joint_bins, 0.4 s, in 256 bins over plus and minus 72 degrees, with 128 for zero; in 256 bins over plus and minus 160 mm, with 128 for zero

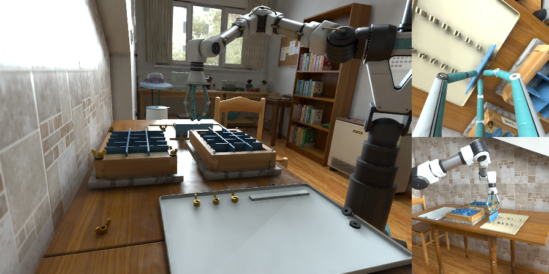R joints 45 118 -67 105 107 -62 -57, 259 -725 94, 1 1 -100, 71 70 1, 17, tips 0 -15 199, 13 7 200, -13 8 199. Torso joints 273. Base. Camera 1143 -178 288, -85 -47 -26, -49 87 5

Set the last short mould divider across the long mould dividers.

127 127 128 128 127 128 129 31 128 125 128 130 130 128 126 130 128 128 128 128 128
